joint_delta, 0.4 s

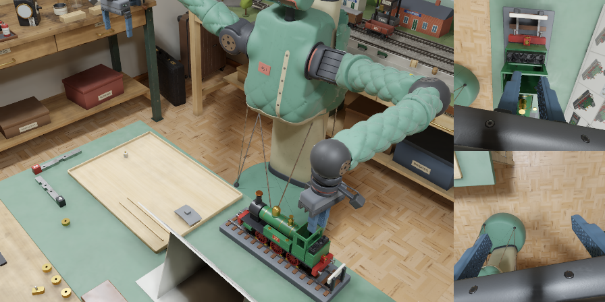R joints -5 119 29 115 -55 96 -145, 558 -448 331, 0 0 -100, 0 -100 0, 110. L joints 121 54 -117 69 -72 95 85, 877 595 199, 0 -2 -100, 96 -27 0, 23. Torso joints 467. Base. Camera 1678 925 1047, -64 -49 -60, -61 79 1

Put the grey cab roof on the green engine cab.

R500499499501499499501500 L496456524552514501359509 T502 B500500500
